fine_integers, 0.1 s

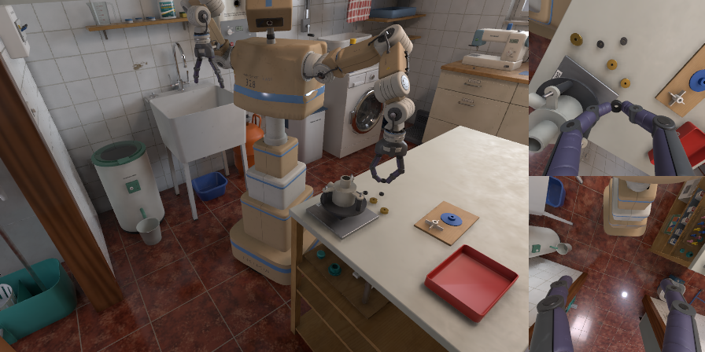R 336 -83 385, 0 0 -100, 0 100 0, 126, tips 0 -74 146, 0 74 147. L 281 639 144, 2 0 -100, -37 93 -1, 12, tips 0 14 146, 0 -15 146. Base. Camera 1150 822 702, -66 -52 -55, -60 80 -5
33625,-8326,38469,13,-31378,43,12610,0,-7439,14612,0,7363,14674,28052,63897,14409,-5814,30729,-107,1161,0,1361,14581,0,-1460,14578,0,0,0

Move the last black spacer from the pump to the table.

33613,-8307,38484,9,-31398,34,12610,0,-7436,14613,0,7361,14675,24009,65269,11199,-1301,31309,-32,0,0,531,14250,0,-337,14137,-5,2,-3
